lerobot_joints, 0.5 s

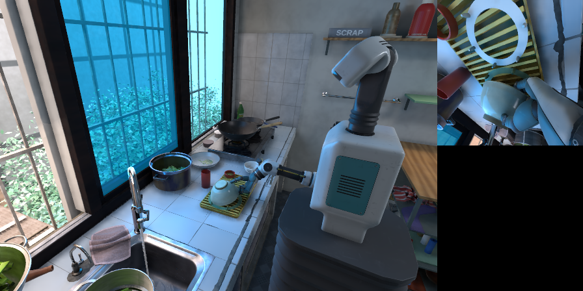R joints -7 31 106 55 -55 147, 481 -286 104, 82 57 -8, -7 -5 -100, 29, tips 15 26 124, 24 73 125, 6 66 124, -10 40 64, -21 39 58. Torso joints 432. Base. Camera 41 694 819, 44 -80 -41, -88 -48 2
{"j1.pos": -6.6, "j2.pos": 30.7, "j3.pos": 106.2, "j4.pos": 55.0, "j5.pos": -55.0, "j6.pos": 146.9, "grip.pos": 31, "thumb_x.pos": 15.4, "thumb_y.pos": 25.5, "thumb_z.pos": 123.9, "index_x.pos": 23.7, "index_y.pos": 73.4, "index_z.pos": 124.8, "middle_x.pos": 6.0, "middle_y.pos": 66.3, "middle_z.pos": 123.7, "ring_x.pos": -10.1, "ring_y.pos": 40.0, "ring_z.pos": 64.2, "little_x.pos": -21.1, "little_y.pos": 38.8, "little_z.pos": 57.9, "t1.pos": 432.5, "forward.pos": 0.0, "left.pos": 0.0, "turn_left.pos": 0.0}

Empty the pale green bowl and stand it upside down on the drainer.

{"j1.pos": -5.9, "j2.pos": 29.9, "j3.pos": 106.5, "j4.pos": 50.6, "j5.pos": -60.5, "j6.pos": 149.1, "grip.pos": 42, "thumb_x.pos": 15.4, "thumb_y.pos": 20.3, "thumb_z.pos": 123.9, "index_x.pos": 23.5, "index_y.pos": 77.3, "index_z.pos": 125.0, "middle_x.pos": 6.5, "middle_y.pos": 72.5, "middle_z.pos": 124.7, "ring_x.pos": -10.2, "ring_y.pos": 40.0, "ring_z.pos": 64.8, "little_x.pos": -21.2, "little_y.pos": 38.8, "little_z.pos": 58.5, "t1.pos": 432.5, "forward.pos": 0.0, "left.pos": 0.0, "turn_left.pos": 0.0}
